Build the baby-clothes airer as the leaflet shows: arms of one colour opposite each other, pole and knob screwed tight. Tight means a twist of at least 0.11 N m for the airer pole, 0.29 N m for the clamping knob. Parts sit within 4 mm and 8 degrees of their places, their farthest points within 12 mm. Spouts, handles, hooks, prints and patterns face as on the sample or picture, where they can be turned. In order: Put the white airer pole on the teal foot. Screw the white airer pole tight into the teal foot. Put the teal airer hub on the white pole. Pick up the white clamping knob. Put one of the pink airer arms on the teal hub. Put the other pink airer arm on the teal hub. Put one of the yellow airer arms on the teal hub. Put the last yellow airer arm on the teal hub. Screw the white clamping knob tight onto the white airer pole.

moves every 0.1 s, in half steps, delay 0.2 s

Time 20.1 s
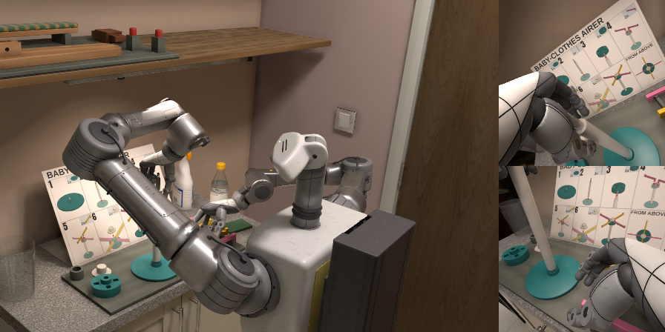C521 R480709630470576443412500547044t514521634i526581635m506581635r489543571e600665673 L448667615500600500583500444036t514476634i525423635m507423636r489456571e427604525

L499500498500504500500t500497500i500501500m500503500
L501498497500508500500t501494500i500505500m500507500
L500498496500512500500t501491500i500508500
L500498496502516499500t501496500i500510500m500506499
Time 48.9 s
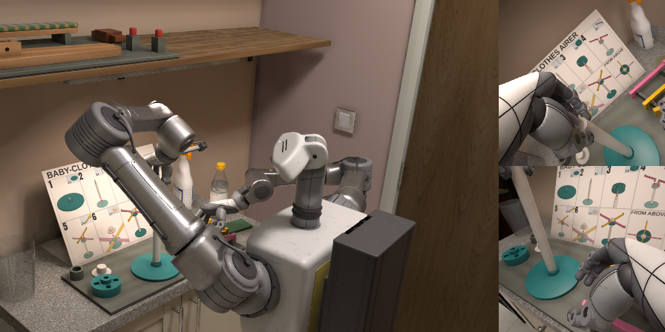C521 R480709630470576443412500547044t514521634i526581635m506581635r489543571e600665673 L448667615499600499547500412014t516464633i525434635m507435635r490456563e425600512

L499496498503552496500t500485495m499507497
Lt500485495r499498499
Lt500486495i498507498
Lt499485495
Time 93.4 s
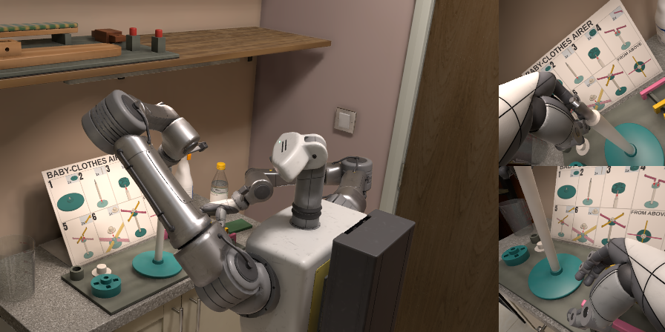C521 R480709629470576443412500547044t514521634i526581635m506581635r489543571e600665673 L446669615499600500573500432000t519447630i527443636m505463627r489454560e438589520

Lt503475485
Lt503474485i492524489
Lt503474485
Lt503474485
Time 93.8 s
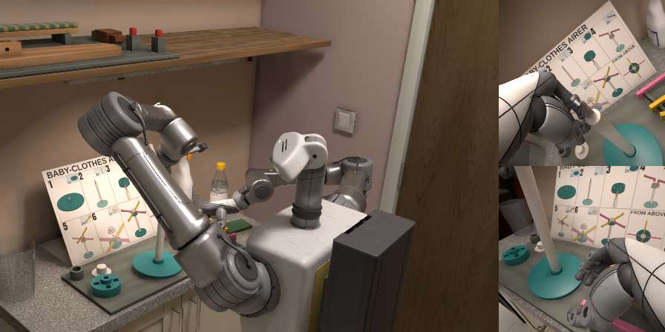C521 R480709630470576443412500547044t514521634i526581635m506581635r489543571e601665673 L447669615500600500572500431000t519447630i527443636m505463627r489454560e438589519

L507502497500528500500t502477487i492522490m500502499r500499499
L508502498500562500500t503485491i494517493m500498501r500499498e448540465
L505502496499554498500t502493495i496512495m501495503r500499498e454536469
Lt499503500i497506498m501489506r500499498
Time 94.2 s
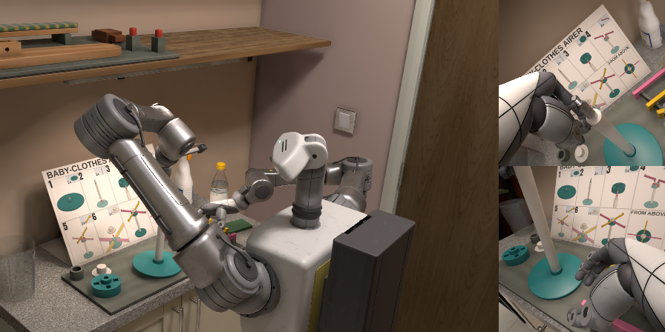C521 R480709630470576443412500547044t514521634i526581635m506581635r489543571e600665673 L447669615499600500563500423000t519447630i528444636m505463627r489453560e436590518

L506500499500506500500t498509502i497502499m502490506
Li498501500m501488506r500500502
Li499501500m501489505r500501504
Lr500502505
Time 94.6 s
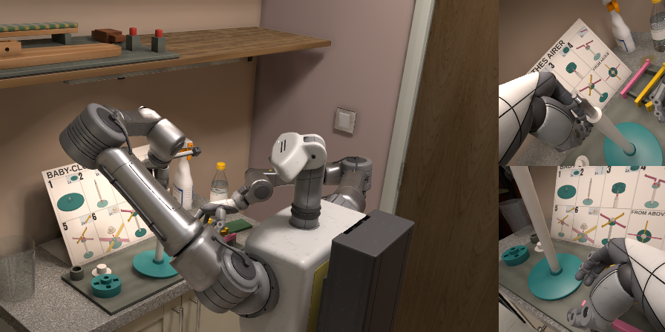C521 R480709630470576443412500547044t514521634i526581635m506581635r489543571e601665673 L447669615499600500549500413000t519451631i528445636m506458630r489453558e431594514

L500498496500500500500t499505501r500502504
Lm500493503r500501503
hold
hold
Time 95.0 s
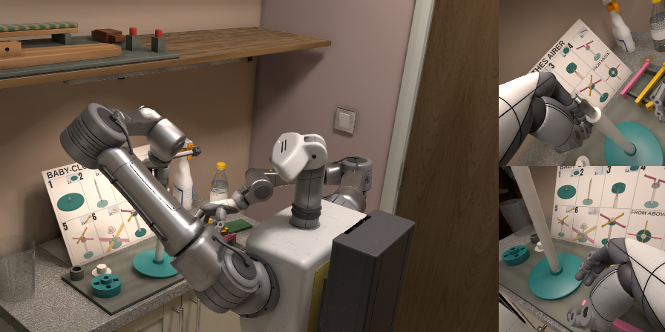C521 R480709630470576443412500547044t514521634i526581635m506581635r489543571e600665673 L446669615499600500549500413000t518453630i527444636m506453631r489455564e431594514

hold
Lm500496502r500501501
hold
L505498497t499504501i500498500m500495501r500501502
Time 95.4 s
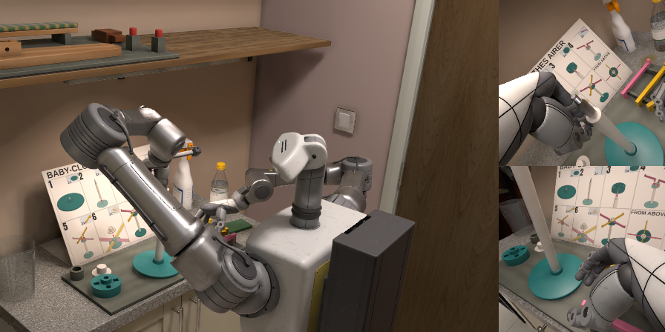C521 R480709630470576443412500547044t514521634i526581635m506581635r489543571e601665673 L446669615499600500549500413000t518456631i527444636m506448634r489455564e431593514

L504498500t498511502i501487502m501486502r500501504
Lt497517502i500483500m501479501r500501505
L504498500t497516501i501480499m501482500r500500505
Li500483497r500500503
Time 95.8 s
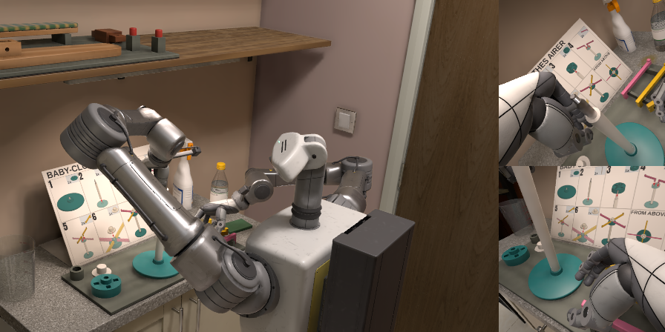C521 R480709630470576443412500547044t514521634i526581635m506581635r489543571e601665673 L446669615499600500549500413014t516466633i526438638m506435636r489457569e431594514

L503500501t499504500i499488496m500496500
L502498499i499496499
L503498501t500499501i499501500
L505496502502494499500i500504502
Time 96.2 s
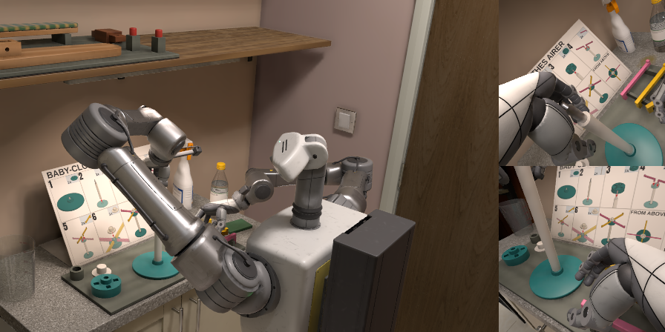C521 R481709630470576443412500547044t514521634i526581635m506581635r489543571e601665673 L447669616499600500549500413038t514476634i526420634m507424635r489457572e431594515

L508494503502486499500
L508494503500476500500
L508494503500468500500i500501500
L507496501500462500500
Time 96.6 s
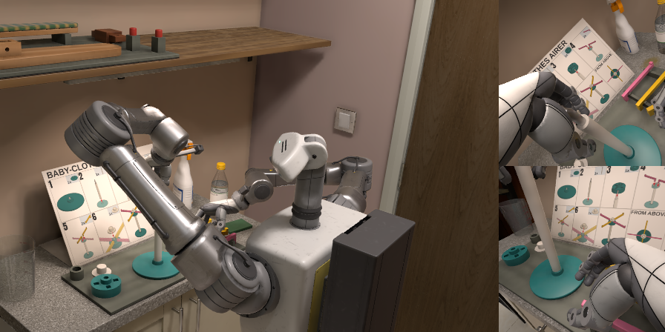C521 R480709630470576443412500547044t514521634i526581635m506581635r489543571e600665673 L448668617500600500557500418035t514475634i526424636m507424636r489457572e434592517

L504496500500460500500
L504498498500462500500
L501498497500462500500e535484532
L501498497500466500500
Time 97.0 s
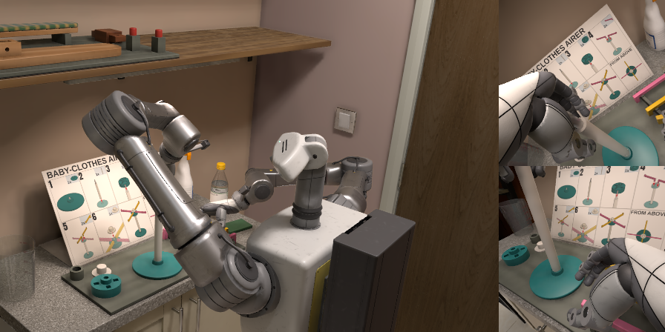C521 R480709630470576443412500547044t514521634i526581635m506581635r489543571e600665673 L449668618500600500575500433035t514475634i526424636m507424636r489457572e439589522

L501498497500472500500
L501498497500482500500
hold
hold
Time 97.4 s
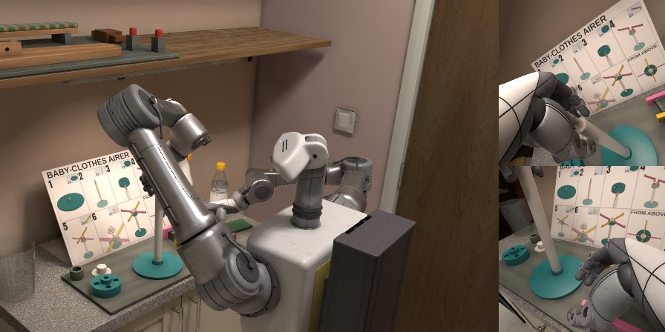C521 R480709630470576443412500547044t514521634i526581635m506581635r489543571e600665673 L449668618501600500588499453035t514475634i526424636m507424636r489457572e446586527

hold
hold
L499498498t501496500i500504500m500503500
L496498497501500502500t501494500i500506500m500505500
Li500506500m500505500
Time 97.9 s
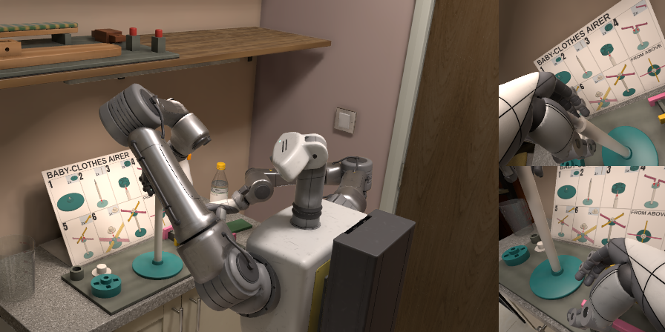C521 R480709630470576443412500547044t514521634i526581635m506581635r489543571e600665673 L449668618501600500588500453035t514475634i526424636m507424636r489457572e446586528

Lt501495500i500506500m500505500
L501502497t501496500i500506500m500505500
L501506497t501496500i500506500m500505500
L501508497500504500500t500500499i500507500m500506500
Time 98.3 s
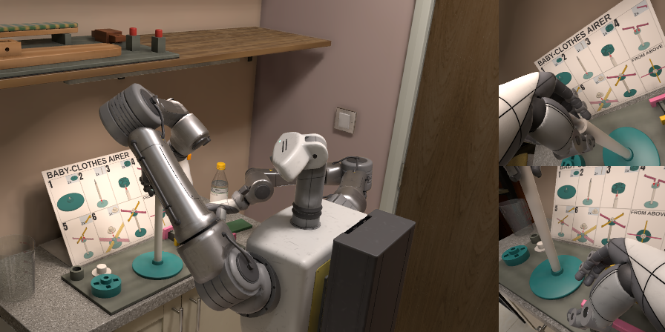C521 R480709630470576443412500547044t514521634i526581635m506581635r489543571e600665673 L448668618500600500588500453022t515469634i526432636m507430636r489457572e446586528

L501508497500508500500t500501500i500502500m500506500
L500504496500514500500t501492498i499505498m500503498
L500502496500520500500t503475492i498511495m500509495r500500497
L500500496500524500500t505461483i496518492m499515491
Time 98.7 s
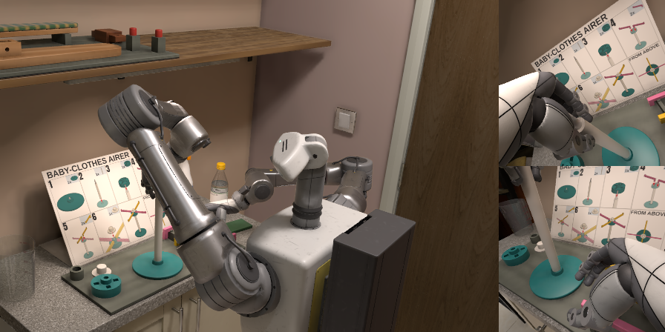C521 R480709630470576443412500547044t514521634i526581635m506581635r489543571e600665673 L448670618500600500586500450017t515469634i526436636m507435636r489457572e446586528

L501498497500526500500t505458480i496521491m499518491r500500497
L501498497500526500500t505460481r500500497
L500498496500524500500t505461481i496522491r500500497
L499498498502520499500t505461481m499518491r500500497
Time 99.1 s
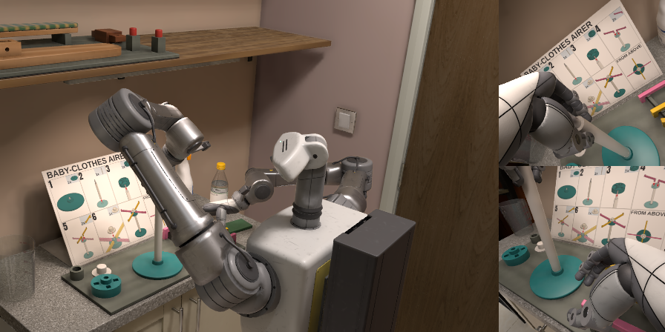C521 R480709630470576443412500547044t514521634i526581635m506581635r489543571e600665673 L449670618499600500577500436013t516465634i526436636m506436635r489457568e442588525

L499498498502514499500t505461481r500500497
Lt505461481i498524490r500499497
L498498496500504500500t504461481r500499497
Lt504461481i498523490r500499497e501500502
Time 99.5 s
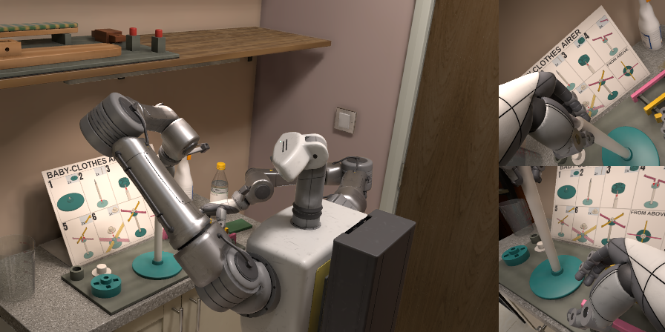C521 R480709630470576443412500547044t514521634i526581635m506581635r489543571e600665673 L449670618499600500569501427013t516465634i522435636m505436635r489456565e438590522

Lt504461481i496521491r500499498
Lt504461481
Lt504461481r500498499
L498502496t504461481i493517492m500518490
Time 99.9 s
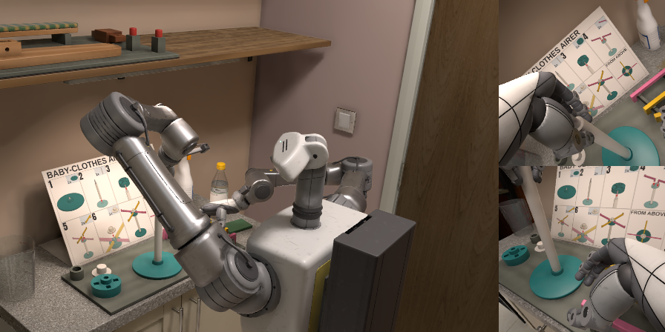C521 R480709630470576443412500547044t514521634i526581635m506581635r489543571e600665673 L449670618499600500568501427011t516465634i529440635m505436635r489455561e438589521

L498506496t504461481i492515493
L498508496499504498500t504461481
L496510495499510498500t503462481i495518491m503518490
L494510496500516500500t503463482
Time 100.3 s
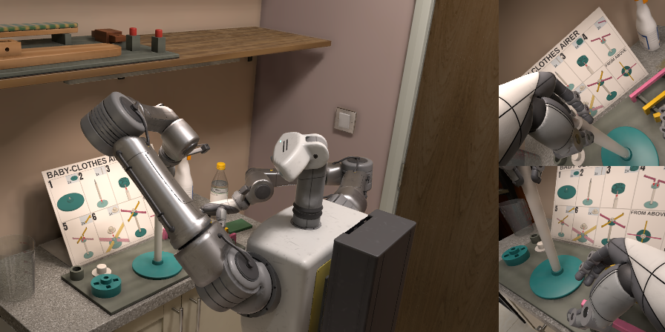C521 R481708630470576443412500547044t514521634i526581635m506581635r489543571e600665673 L449670618499600501567501426010t516464633i526439635m502436634r489453560e438590521

L494510496498522501500t503463482
L496510497497526499500t503463482
L495510498499528498500t502463482
L495510498499526498500t502463482i495520491
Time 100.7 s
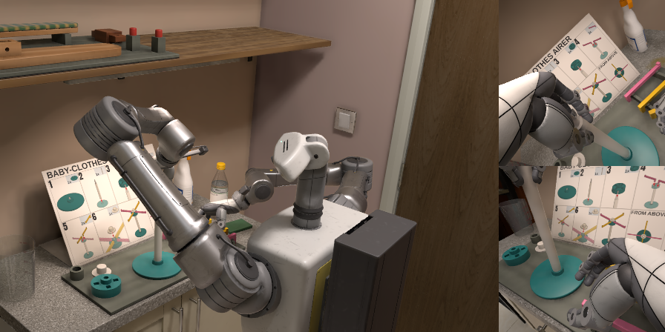C521 R481708629470576443412500547044t514521634i526581635m506581635r489543571e600665673 L449670618499600500558501418010t516463633i527438635m504436635r489453560e435591520

L496508497500522500500t502463482
L497508499t502463482
Lt502463482
L497508499499504498500t502463482
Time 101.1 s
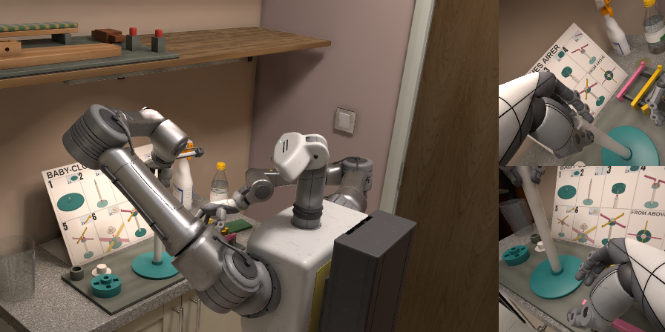C521 R480709629470576443412500547044t514521634i526581635m506581635r489543571e600665673 L449670618499600501545501411010t516463633i527439635m504435635r489453560e430595516

Lt502463482
Lt501463482
Lt501471488i495515494m502516493
L497508499499498498500t500490497i498505498m501505498
L497508499499492498500t500501500i501500500m499500500
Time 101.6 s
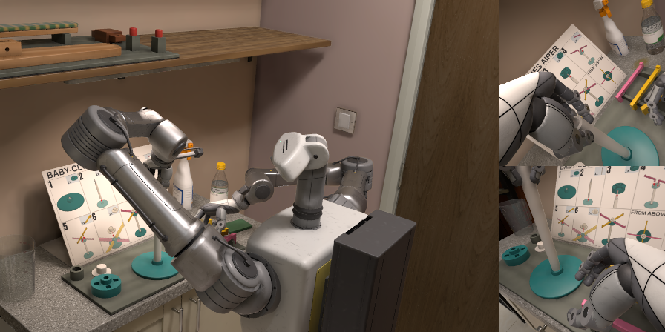C521 R480709629470576443412500547044t514521634i526581635m506581635r489543571e600665673 L449670618499600501544501410010t516463633i527439635m504435635r489453560e430595516

L497506499500490500500i501499500m499500500
L496502497500492500500m500499500
L498496496500494500500t500499499i500498500m500499500
L500492496500494500500t500500499i500496500m500497500
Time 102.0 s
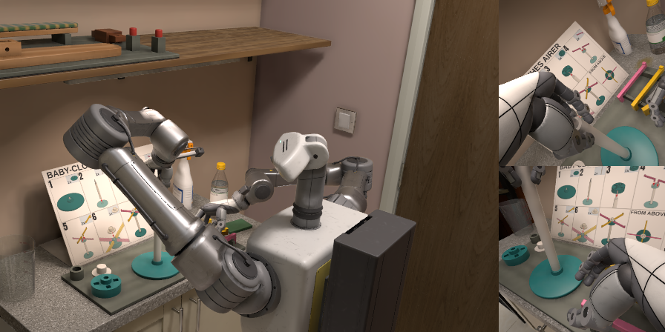C521 R480709630470576443412500547044t514521634i526581635m506581635r489543571e600665673 L449671618499600500549501413015t516467634i528438635m503434635r489453560e431595517

L500492496t499504500i501490500m500493500r500501503
L501494497500498500500t499506500i499489500m502492500r500501506
Li498492500m502495500
Lt500502500m502499500r500501506
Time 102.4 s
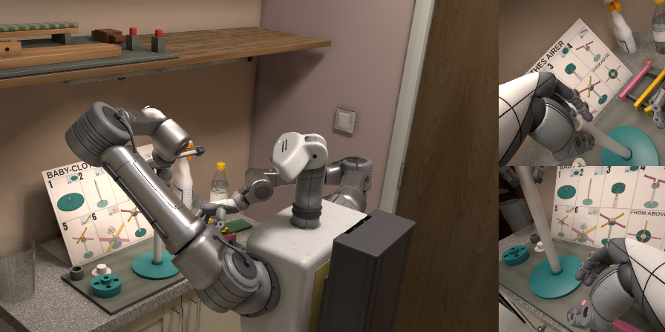C521 R480709630470576443412500547044t514521634i526581635m506581635r489543571e600665673 L448670618499600500552500414020t515469633i528434635m504431635r489454561e432594517

R499498498t500501500i500498500m500499500 L497498495t500502500i499498500m502499500r500502505
R494494510502502499500t501504500i500495500m500496500 L485498487t499504500i500495500m501495500r500502504e495502489
R483490524504504500500m500496500 L469498477t499508500i500492500m501491500e486506476
R470484543506508499500t500501500i500499500m500499500 L450506462503496496500t498510500i500490500m500489500r500500501e473514458
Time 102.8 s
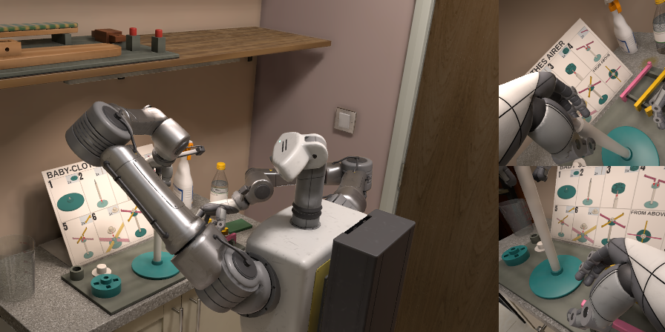C521 R480709630470576443412500547043t514521634i526580635m506581635r489543571e600665673 L448670618500600500552500415032t515474634i526425635m506426635r489456569e432594517

R459482558510512497500t501510498i500495499m500496499r500500499 L437520448505490491500t498511500i500489500m500489500r500500501e463522442
R450482571512514497500t500500501i500499500m500499500r500500499 L440542440510482484500t498511500i500489500m500489500
R445488580513516498500t500503500i500497500m500498500 L452560441515476480500t498511500i500488500m500489500
R445498584513518498500t501514496i499493498m500492498r500500498 L460568441516472479500t498511500i500489500m500489500
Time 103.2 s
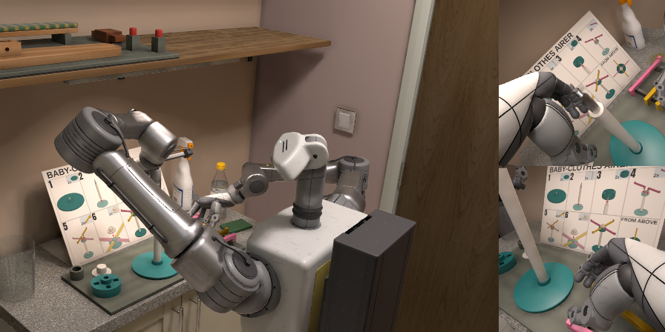C521 R475706638468579447414499551036t514525634i526576635m506578635r489543571e597665675 L439671612502600502554500416052t513483634i526415635m507414635r489456571e428596509

R447508583513518496500t500499500i500501500m500500501r500500501 L461570443517472481500t498512500i500489500m500489500
R453518574512516497500 L460572441520472481500t498512500i500489500m500489500
R459522562512514497500 L462572440520472481500t498510500i499493501m500490500
R470520543510510497500 L462572440520472481500i500494500
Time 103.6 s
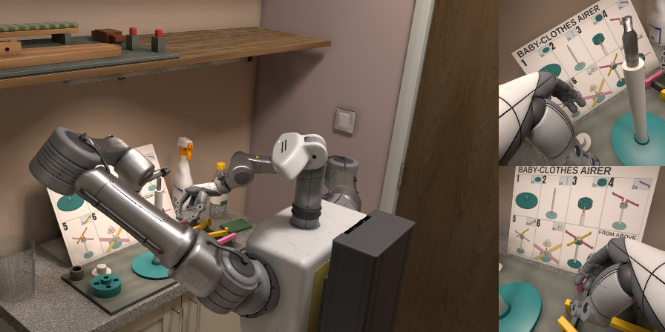C521 R463706656464583458420497560019t516535632i525570634m506571634r489543570e588667677 L431685601515598515569500427080t511497634i526401635m507401635r489457571e420603496

R480514527506506499500 L463570442521472483500
R491508513504504500500 L466568443522472485500i500498500e472560447
L469562446521474488500e477562447
L475550459518480491500e482556458
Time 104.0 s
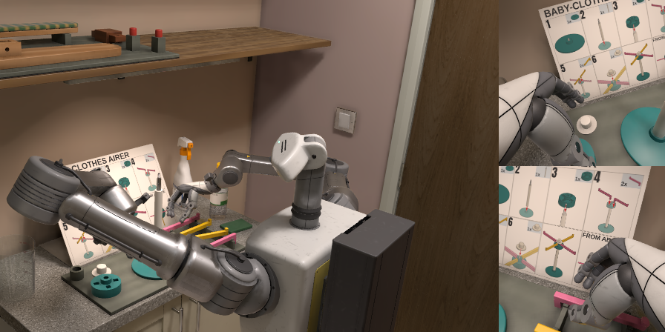C521 R456710666463586465424495565033t515526634i526575635m506576636r489543572e581670677 L423700590523592532582500442099t509507634i526392635m507391635r489457571e414613484

L482536471513484494500
L490518485
hold
hold
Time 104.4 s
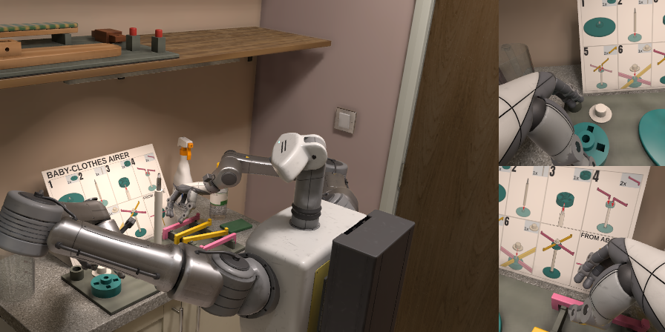C521 R456711667463586466425494566034t515526634i526575635m506576636r489543572e581670677 L417710582523585547589500455100t509507634i526391636m507391635r489457571e410624474

hold
hold
hold
L502512499t501497500i500503500m500504500
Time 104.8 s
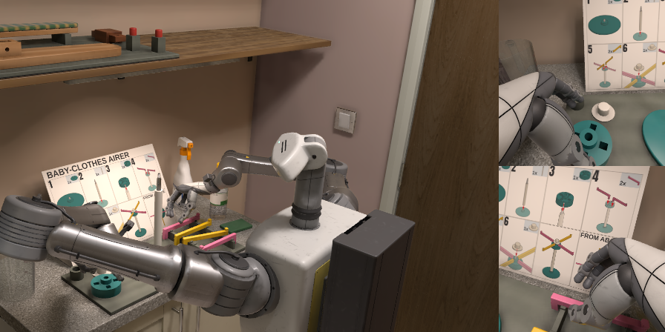C521 R456711667463586466425494566034t515526634i526575635m506576636r489543572e581670677 L417711581523585548590500456100t509507634i526391636m507391635r489457571e410625473

L503528501t501495500i500505500m500505500
L504544503t500497500i500503500m500501500
L504552505t500489501i500505501m500505500r500500499
L504546503t500499500i500501500m500501500r499500500
L504534503t500491501i500504500m500505500r500500499
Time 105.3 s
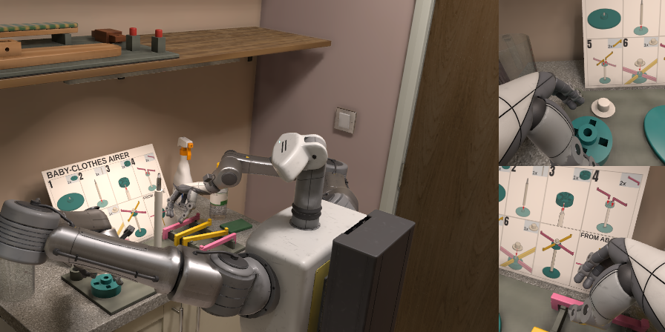C521 R456711667463586466425494566034t515526634i526575635m506576636r489543572e581670677 L417716582523585548590500456092t510503634i526395636m507395635r489457571e409629475

L502516499t499504499i500499499m500499500r500500501
hold
Lt499506499
Lt500503500i500499500
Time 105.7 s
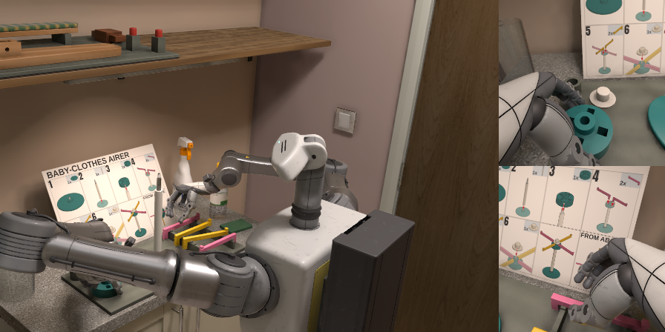C521 R456711667463586466425494566034t515526634i526575635m506576636r489543572e581670677 L417724583523585548590500456085t510499634i525398636m507397635r489457571e406635478

Lt500499500i500502500m500502500
Lt501495500i500505500m500505500
Lt501496500
Lt501496500i500505500m500505500
Lt501496500i500505500m500505500
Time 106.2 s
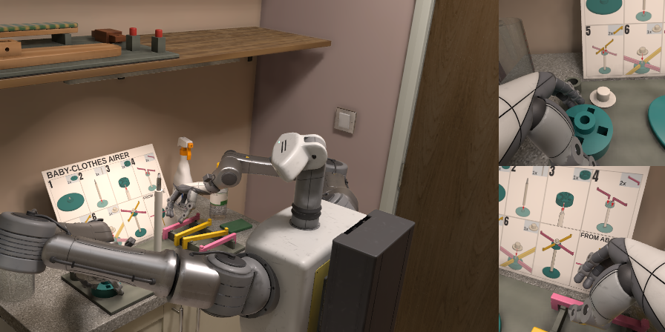C521 R456711667463586466425494566034t515526634i526575635m506576636r489543572e581670677 L418724583523585548590500456084t510500634i525400635m507399635r489457572e406635478

Lt501496500i500505500m500505500
Lt500499500i500501500m500501500
Lt500489501i500504501m500504500r500500498
Lt501479500i499509500m500508499r500500497
Lt501471498i499513500m500513498r500500497
L501496497t501473498r500500497
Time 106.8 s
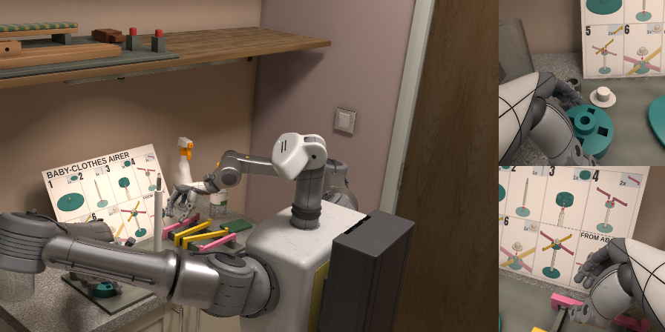C521 R456711667463586466425494566034t515526634i526575635m506576636r489543572e581670677 L418724583523585548590500456077t511496634i526404636m507403635r489456571e406635478

L501482497t501473498i499515500m500514499r500500497
L502464499t501473498r500500497e507470497
L504442503t501473498r500500497e513454498
R502498499 L507424505t501473498m500514498r500499497e517446494
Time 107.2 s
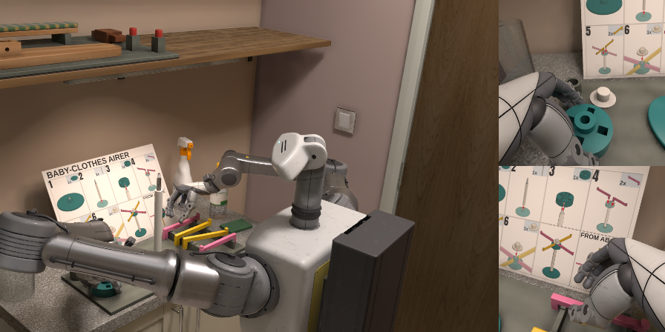C521 R456711667463586466425494566034t515526634i526575635m506576636r489543572e581670677 L418722583523585548590500456074t511495634i526404635m507404635r489456567e407632477

L512410516500498500500t501473498r500499497e520444504
L517402525502496499500t501473498r500499497e523438511
L520398532502496499500t501473497r500499497e523440515
L521396534t501473498e523444515
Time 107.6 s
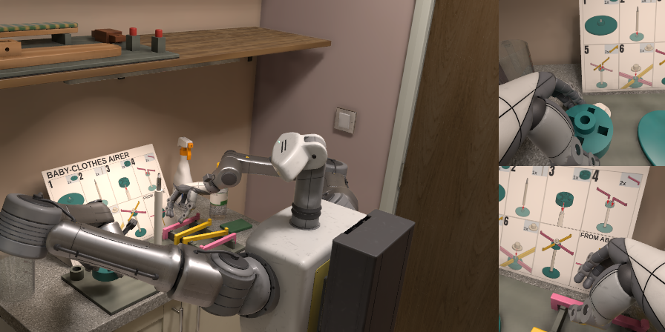C521 R456711667463586466425494566034t515526634i526575635m506576636r489543572e581670677 L419709584522585548590500457074t511495634i526404636m507404635r489456564e410624476

L520396532500498500500t501473498r500499499e523448515
L520396532502496499500t501473498r500499499e525450515
L525398533t501472498e525456515
L526398532502498499500t501472498e523460515
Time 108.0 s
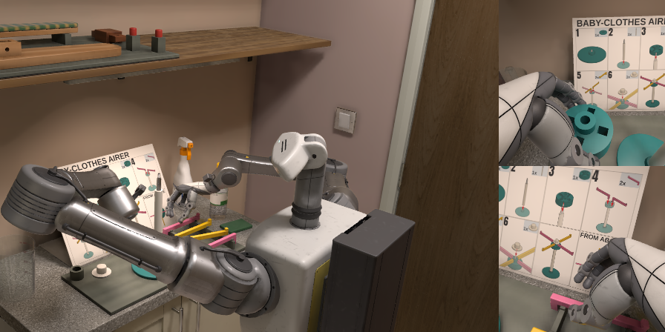C521 R456711667463586466425494566034t515526634i526575635m506576636r489543572e581670677 L423685592521585549591500460074t511495634i526405636m507404635r489454561e416609480

L531400532504500498500t501472498e522462518
L534402533504500498500t501473498e521464521
L536404534504500498500t501473498e522468523
L539404534504500498500t501472498e522468527
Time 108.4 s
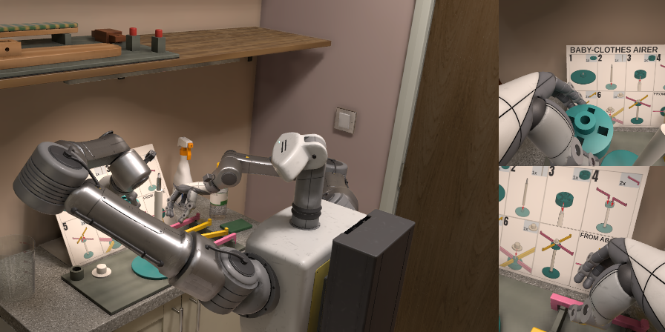C521 R456711667463586466425494566034t515526634i526575635m506576636r489543572e581670677 L428667599521584550592500461074t511495634i526405636m507404635r489454560e420602482

L549414541t501472498e526466541
L557426548501500502500t501472498e530462557
L564450549497498504500t501473498e534464570
L561472548495496503500t501473498e533468573
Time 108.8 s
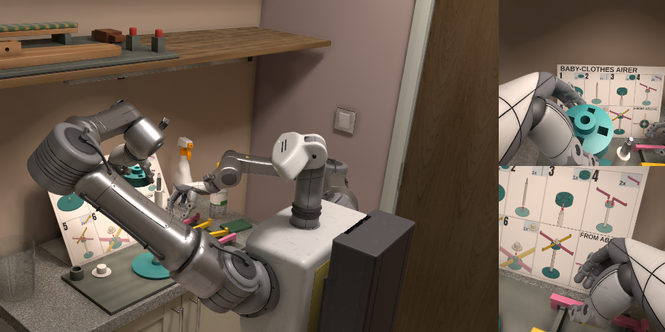C521 R456711667463586466425494566034t515526634i526575635m506576636r489543572e581670677 L437647608522583552592500461074t511495634i526405636m507404635r489454560e427593490

L543500533t501472498e523484558
L522516514498500501500t501472498
L506518499t501472498
Lt501473498
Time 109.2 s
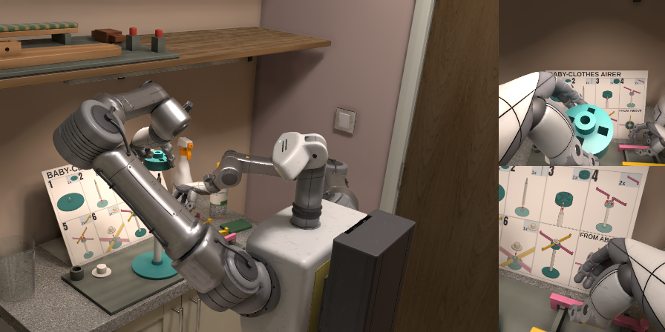C521 R456711668463586466425494566034t515526634i526575635m506576636r489543572e581670677 L447642617520585550593500463074t511495634i526405636m507404635r489454560e432588500

Lt501473498
Lt501472498
Lt501472498
Lt501472498
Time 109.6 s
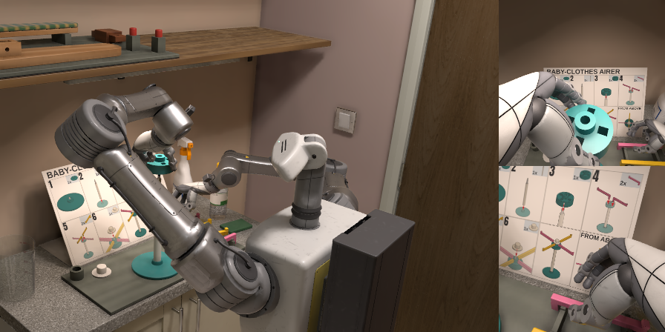C521 R456711667463586466425494566034t515526634i526575635m506576636r489543572e580670677 L448645617520585549593500462074t511495634i526405636m507404635r489454560e433588502

L498504496t501473498
L497518495t501473498
L498528496t501472498
L500532496t501472498
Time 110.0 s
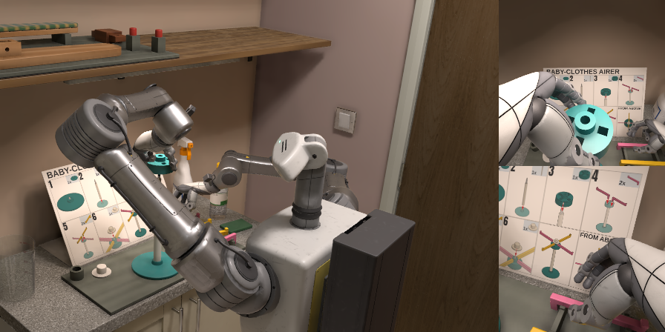C521 R456711667463586466425494566034t515526634i526575635m506576636r489543572e581670677 L448645617520585549593500462074t511495634i526405636m507404635r489454560e432588502

L501528497t501472498
L500524496t501473498
L500524496t501473498
L500532496t501472498m500513499
